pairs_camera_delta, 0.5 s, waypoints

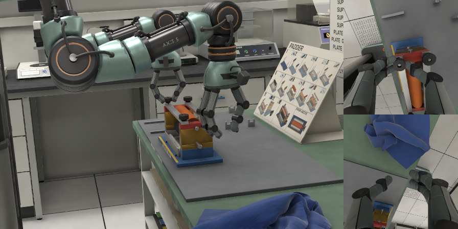R 114 28 1232, 5 97 22, -84 17 -52, 36, tips 0 -27 145, 12 26 147, -12 26 147. L -10 -54 1782, 6 97 23, 100 -5 -5, 17, tips 0 17 145, 12 -17 146, -12 -18 146. Base. Camera 1332, -5 -97 -23

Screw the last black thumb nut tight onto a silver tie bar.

R: position x=+0 y=+0 z=+0 thumb thumb_x=+0 thumb_y=+1 thumb_z=+0 index index_x=+0 index_y=+0 index_z=+0 middle middle_x=+0 middle_y=+0 middle_z=+0 | L: position x=-1 y=+0 z=-1 rotation rx=+2.4 ry=+42.7 rz=+10.2 grip=-16 thumb thumb_x=+0 thumb_y=-20 thumb_z=-9 index index_x=+0 index_y=+15 index_z=-5 middle middle_x=+0 middle_y=+17 middle_z=-5 | base forward=+0 left=+0 turn_left=+0.0
